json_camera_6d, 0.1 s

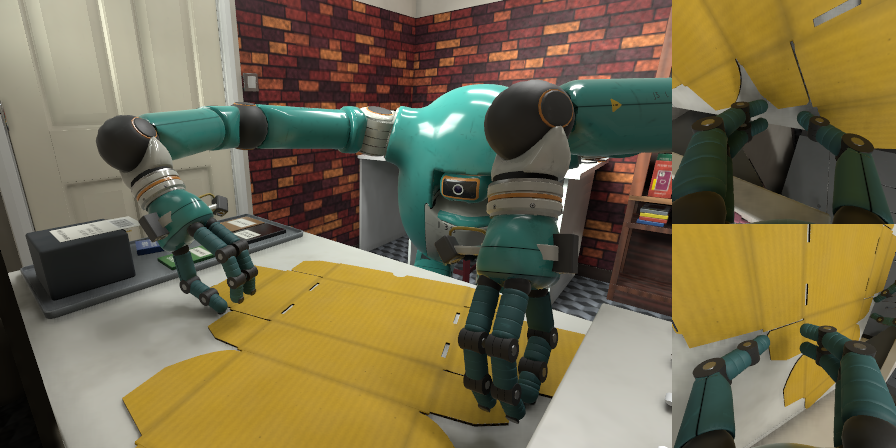R -137 91 470, 56 83 -3, 70 -49 -52, 33, tips 0 -24 144, 12 25 146, -12 25 146. L 151 140 312, -9 99 -10, 77 13 62, 32, tips 0 23 145, 12 -26 146, -12 -26 146. Base. Camera 252, -2 -96 -30
{"right": {"position": [-0.137, 0.091, 0.470], "rotation": [0.449, -0.271, 0.852, 0.700, -0.486, -0.524], "gripper": 0.033, "thumb": [0.000, -0.024, 0.144], "index": [0.012, 0.025, 0.146], "middle": [-0.012, 0.025, 0.146]}, "left": {"position": [0.151, 0.140, 0.312], "rotation": [-0.632, 0.017, 0.775, 0.770, 0.132, 0.625], "gripper": 0.032, "thumb": [0.000, 0.023, 0.145], "index": [0.012, -0.026, 0.146], "middle": [-0.012, -0.026, 0.146]}, "base": [0.000, 0.000, 0.000]}

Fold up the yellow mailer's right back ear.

{"right": {"position": [-0.126, 0.090, 0.484], "rotation": [0.464, -0.273, 0.843, 0.688, -0.488, -0.537], "gripper": 0.039, "thumb": [0.000, -0.030, 0.147], "index": [0.012, 0.025, 0.147], "middle": [-0.012, 0.025, 0.147]}, "left": {"position": [0.156, 0.140, 0.320], "rotation": [-0.616, 0.013, 0.788, 0.781, 0.137, 0.609], "gripper": 0.037, "thumb": [0.000, 0.029, 0.146], "index": [0.012, -0.025, 0.147], "middle": [-0.012, -0.025, 0.147]}, "base": [0.000, 0.000, 0.000]}
